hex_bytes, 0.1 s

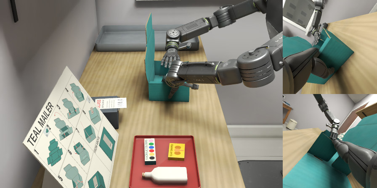R 133 701 1548, 3 88 -48, -21 -47 -86, 23, tips 41 89 62, 22 120 81, 3 128 87, -15 122 82, -34 104 69. L 95 691 1301, -23 96 18, -12 16 -98, 11, tips 12 -34 102, 18 -56 104, 3 -57 104, -10 -57 102, -23 -58 92. Camera 719, -1 46 89, 100 3 0

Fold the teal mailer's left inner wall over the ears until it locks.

800800800800800800B22800800800800800800800800800800800800802800810800800800800800800FFF800800800800800800800800800800800800800800800
